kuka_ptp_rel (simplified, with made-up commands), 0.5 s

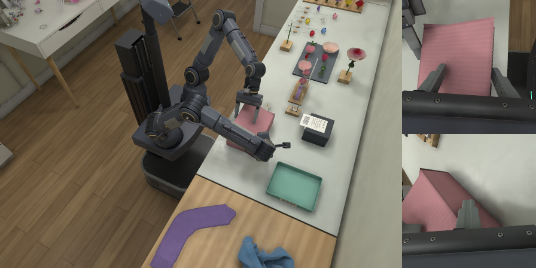R joints -18 45 -24 67 42 82 -42, 557 -52 59, -12 70 -71, 50 -58 -65, 0. L joints -10 20 22 95 -1 57 -63, 434 -11 117, 8 -50 -86, -100 1 -10, 79. Torso joints 296. Base. Camera 668 -806 1117, -30 50 -81, 88 46 -4

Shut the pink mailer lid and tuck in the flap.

R: PTP_REL {A1 0.46, A2 0.28, A3 0.01, A4 -1.68, A5 -0.11, A6 1.20, A7 0.58}
R: GRIP(0.3)
L: PTP_REL {A1 -0.18, A2 2.34, A3 -0.16, A4 -2.04, A5 1.58, A6 6.41, A7 2.25}
L: GRIP(97.0)
